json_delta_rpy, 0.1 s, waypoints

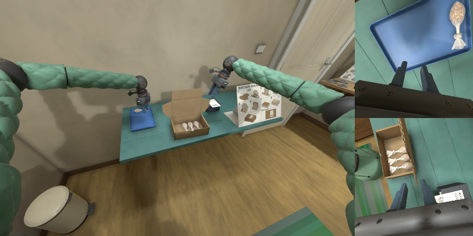R 885 -162 232, -13 39 -91, 95 30 -1, 31. L 837 297 107, -1 -1 -100, 98 -21 -1, 32. Base. Head 4 39. Camera 150 14 615, 77 6 -64, 8 -100 0

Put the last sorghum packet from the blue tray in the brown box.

{"right": {"position": {"x": -0.2, "y": 0.3, "z": 0.0}, "rotation": {"roll": 0.0, "pitch": 0.0, "yaw": -0.3}}, "left": {"position": {"x": 68.7, "y": 30.3, "z": -5.4}, "rotation": {"roll": 0.3, "pitch": -0.6, "yaw": 16.2}, "grip": 0.32}, "head": {"pan": -0.2, "tilt": 0.0}}
